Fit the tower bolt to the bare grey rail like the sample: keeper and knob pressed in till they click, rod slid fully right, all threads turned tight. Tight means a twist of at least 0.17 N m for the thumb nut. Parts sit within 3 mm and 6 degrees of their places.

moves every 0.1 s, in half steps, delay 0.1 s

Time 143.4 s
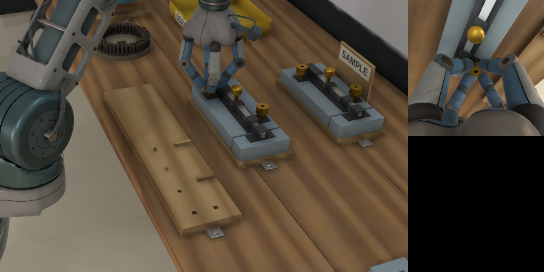C535 R509670542500600500401500512018t500481657i518500657m500519657r481500656e467587486

R500498500500606500500
R500498500500606500500r511500495
R500498500500606500500
R500498500500606500500
R500498500500608500500
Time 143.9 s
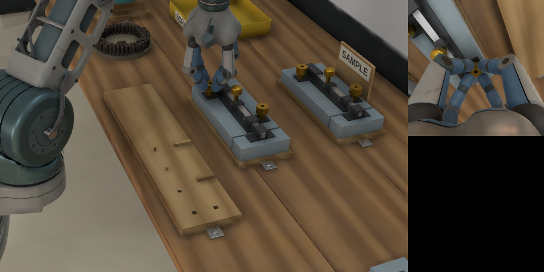C535 R509670542500600500455500589017t500482657i518500657m500518657r482500656e467586487

R500500500500608500500
R500498500500606500500
R500498500502606501500
R500498500502606501500
R500498500500606500500
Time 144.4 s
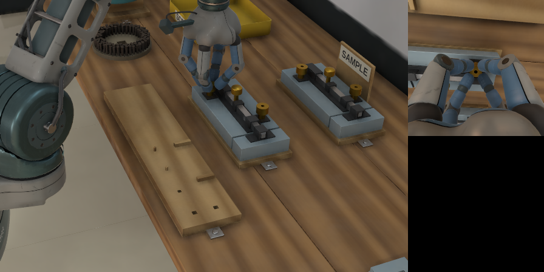C535 R509670543500600501550499587017t500482657i518500657m500518657r482500656e466584488

R500498500499606502500
R500498500500606500500
R501498498500606500500
R501498498500606500500
R500498500500598500500e500498500
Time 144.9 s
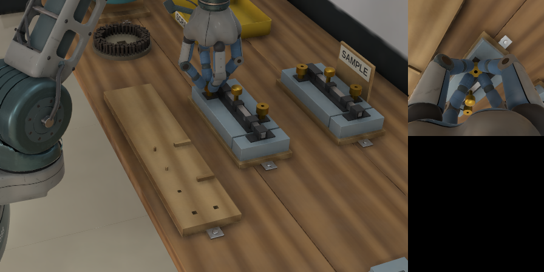C535 R509670543500600500600500507017t500482657i518500657m500518657r482500656e464583491

R498498499500562500500
R498498499500524500500
Rt500506497i490500495m500489495r508500496
Rt500505497i492500495m500491495r507500497
Rt500507497i489500494m500488494r509500496
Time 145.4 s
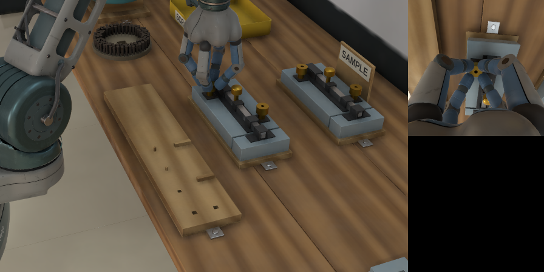C535 R509670543500600500595500469017t500482657i518500657m500518657r482500656e465583490

R500502500500502500500t500511494i482500490m500481490r516500492
R501506498500506500500t500513493i479500488m500478487r519500489
R499506497500514500500
R498504499500524500500t500515492i477500486m500475485r522500487
R500504500500538500500t500517491i474500484m500473483r525500486
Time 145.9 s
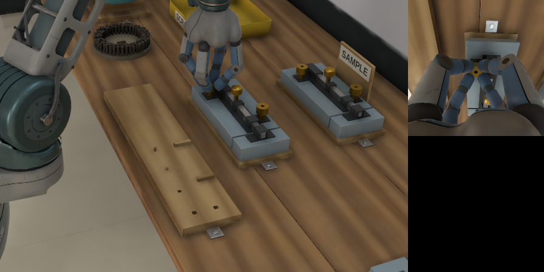C535 R509670543500600500592500460016t500483656i517500656m500518657r482500656e464582491

R500504500500548500500t500519489i471500481m500470480r527500483
R498504499500552500500
R498506499500554500500
R500506500500556500500
R500504500500556500500
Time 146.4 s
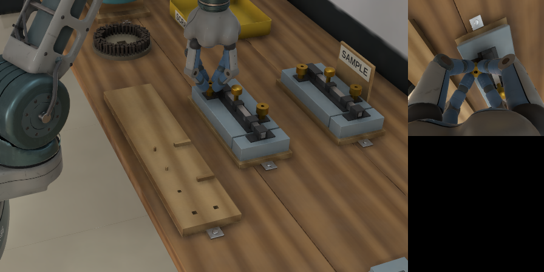C535 R509670543500600500563500423015t500483656i517500656m500517656r483500656e464582492

R498504499500554500500
R498506499499554502500
R500506500499554502500
R500504500500556500500
R498504499500556500500
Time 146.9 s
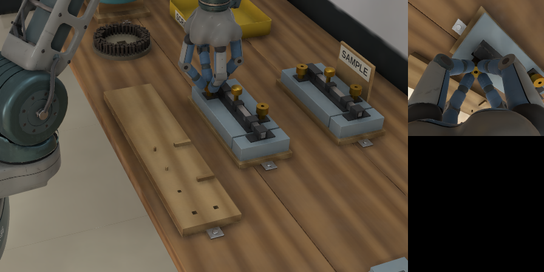C535 R510670543500600500519500402015t500483656i517500656m500517656r483500656e463581493

R498506499500556500500
R498506499500556500500
R498504499499554502500
R500506500499542502500
R500506500500530500500
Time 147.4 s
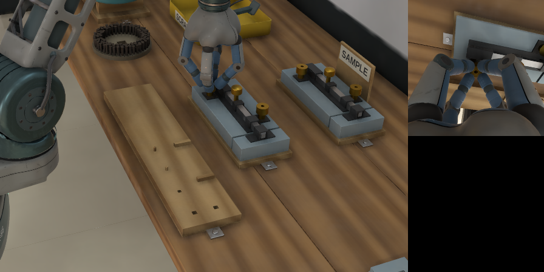C535 R510670543500600501475500403015t500483656i517500656m500517656r483500656e462581494

R500500500500492500500
hold
Rt500511494i481500488m500480487r520500488
Rt500512494i479500487m500478486r521500487
Rt500513493i478500486m500477485r522500486
Rt500512493i480500487m500479486r521500487
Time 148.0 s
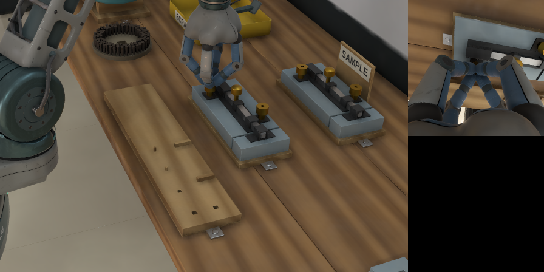C535 R510669542500600501478501403005t500488654i511500653m500512654r488500654e462581493

R499506502t500505497i490500493m500489493r511500493
R499504502t500494502i504500501m500503501r497500501
Rt500489504i512500504m500511504r490500504
R499506502t500488505i513500505m500513504r488500505
R499510502t500490504i513500505m500514505r487500505
R499512502t500497501i505500502m500512503r490500503
Rt500501500m500504501r498500501
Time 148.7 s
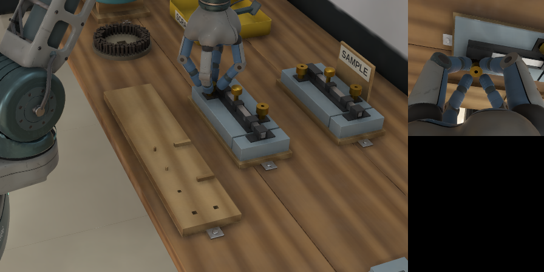C535 R509670543500600501478501402031t500476658i522500657m500525658r475500658e462581494

Rt500501499m500498499r501500499
Rr503500499
hold
Rt500505500i497500501m500494500r506500500
Ri496500501
Rt500505500m500495500r506500500
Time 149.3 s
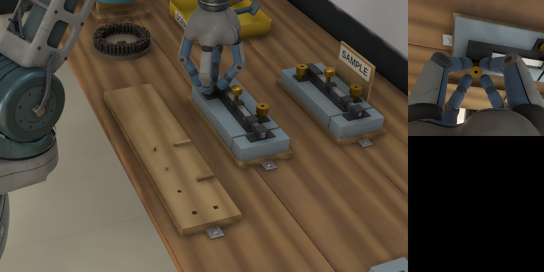C535 R510670543500600501478501403022t500480657i520500657m500521658r479500658e462581494

Rt500501500i499500500m500498499r503500499
Rt500507496i489500494m500487493r513500493
Rt500514492i478500487m500476486r524500486
R500504500499504502500t500519489i471500482m500470482r530500481
R500502500500516500500t500518489i471500481m500470481r530500480
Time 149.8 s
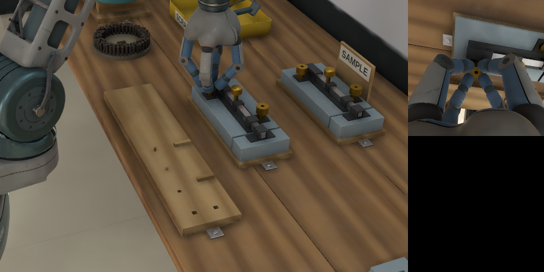C535 R510670543500600500477500403016t500483656i518500656m500518657r482500657e462581494

R498502499500528500500
R498502499500534500500
R500502500499532502500m500470481
R500500500500494500500
hold
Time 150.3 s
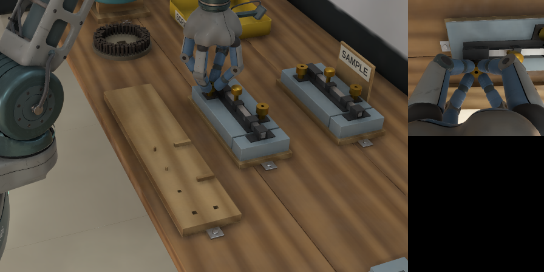C535 R510670543500600500463500407016t500483656i517500656m500518657r482500657e461581494

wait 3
Rt500512494i479500488m500478488r522500488
Rt500504498i494500497m500493497r507500497
Rt500499500i501500500m500501500r499500500
Rt500497500i503500500m500503500r497500500
R500500500t500496500i504500500m500504500r496500500
hold
Rt500499500
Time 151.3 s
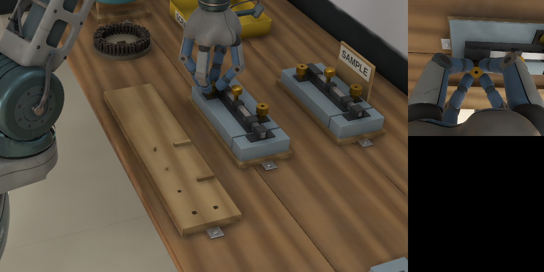C535 R510670543500600500465500406024t500479656i521500656m500522657r478500657e461581494

Ri502500500
R500496500i502500500
R500488500
R500476500t500499501i502500501m500501500r498500500
R500458500t500497501i502500501
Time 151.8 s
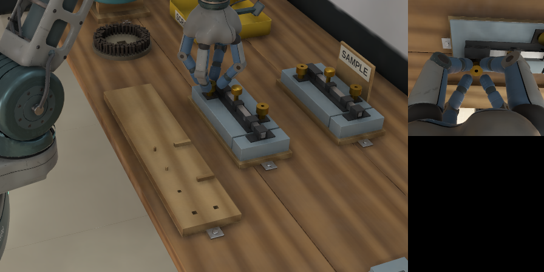C535 R510667543500600501465501406026t500479656i523500656m500524657r477500657e461580494

R499442497t500497501m500502500r498500500
R500428493500502500500t500497501
R502418487499504502500
R504420483499506502500i501500500
R504432481499506502500
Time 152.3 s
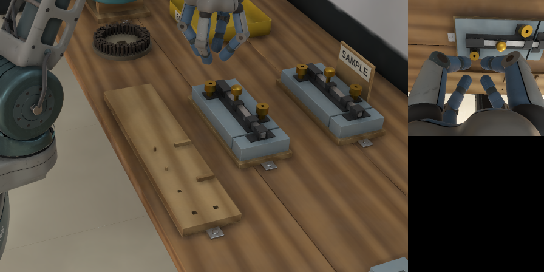C535 R510648540500600501463501407031t500475657i524500657m500525657r475500657e458577490

R503446485
R501456491500502500500
R501470496
R500482500
R500492500
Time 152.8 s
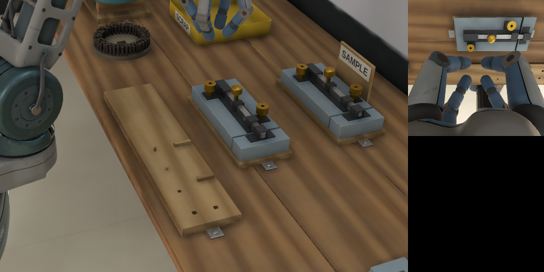C535 R510638538500600501461501408031t500475658i525500657m500525657r475500657e457576489

hold
hold
hold
hold
hold
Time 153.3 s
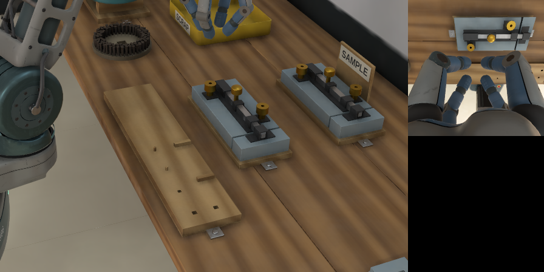C535 R510637538500600501461501408031t500475658i525500657m500525657r475500657e457576489

hold
hold
hold
hold
hold
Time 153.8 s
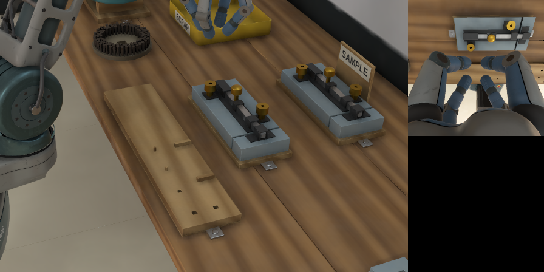C535 R510637538500600501461501408031t500475658i525500657m500525657r475500657e457576489

done
